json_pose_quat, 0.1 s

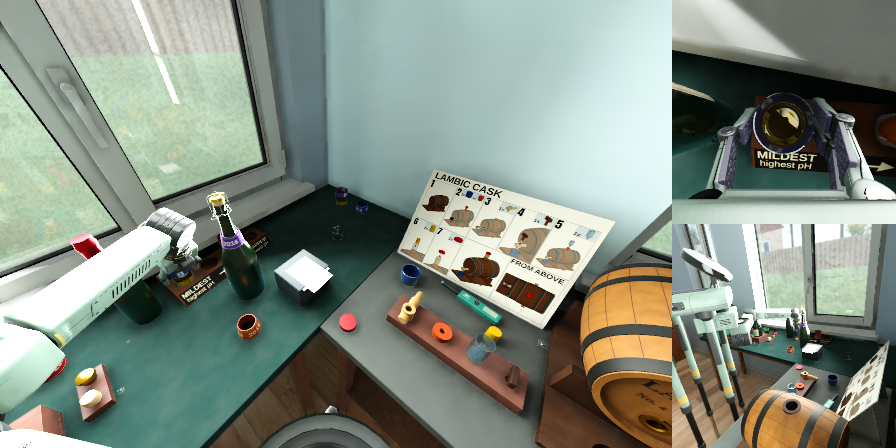R 732 399 60, 30 40 -87, 80 -60 0, 68. Base. Head -6 38. Camera 242 -9 582, 78 -8 -61, -11 -99 0
{"arm": {"position": [0.732, 0.399, 0.060], "rotation": [0.115, -0.864, -0.431, -0.232], "gripper": 0.068}, "base": [0.000, 0.000, 0.000], "head": [-0.106, 0.662]}

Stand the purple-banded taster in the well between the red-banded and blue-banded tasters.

{"arm": {"position": [0.732, 0.398, 0.061], "gripper": 0.070}, "head": [-0.107, 0.660]}
